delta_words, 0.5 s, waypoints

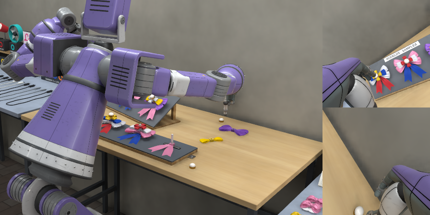R 305 641 1893, 0 100 0, 15 0 99, 20, tips 15 23 124, 15 71 125, 6 43 74, -10 40 66. L -312 440 1950, 0 100 0, -62 0 -78, 96, tips 15 12 123, 21 -106 124, 4 -106 125, -13 -107 122. Base. Camera 690, 1 32 95, 100 -3 0

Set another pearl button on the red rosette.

R left 15 down 23 near 12 tipaway 0t500500500i499500501m500500500r500500500 L right 0
